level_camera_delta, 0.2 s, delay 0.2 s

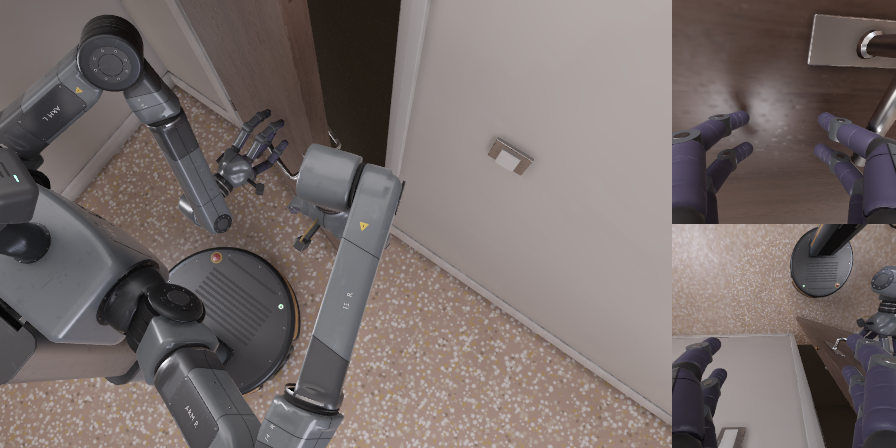R -48 938 239, 0 100 0, -80 0 59, 151, tips 22 -87 176, 22 87 176, -22 87 176, -22 -87 176. L -223 1205 552, 64 8 76, -5 100 -7, 84, tips 22 50 176, 22 -52 176, -22 -50 176, -22 50 176. Camera 2308, -5 97 25, 100 6 0

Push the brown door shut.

R501501501500500500500 L557530543499484501499i500502500m500500500r500500500
